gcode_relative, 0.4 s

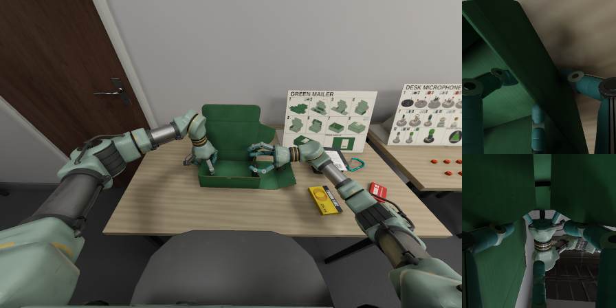R 549 -81 905, 8 97 -21, -84 18 52, 70, tips 0 -43 146, 37 21 145, -37 21 145. L 557 108 832, -1 -13 -99, 5 99 -13, 51, tips 0 36 145, 29 -18 144, -26 -16 139. Base. Head 1 45. Camera 104 0 1376, 70 1 -71, 1 -100 0

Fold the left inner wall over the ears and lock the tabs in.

T1 G91 G1 X0.0 Y-0.3 Z0.0 A0.0 B0.0 C0.0 S81.0
T2 G91 G1 X2.6 Y5.3 Z-9.0 A3.8 B-0.3 C0.0 S28.0
T2 M100 (thumb) 0.0 -3.8 -2.9
T2 M100 (index) -5.1 2.6 -3.6
T2 M100 (middle) 4.6 3.2 -4.0
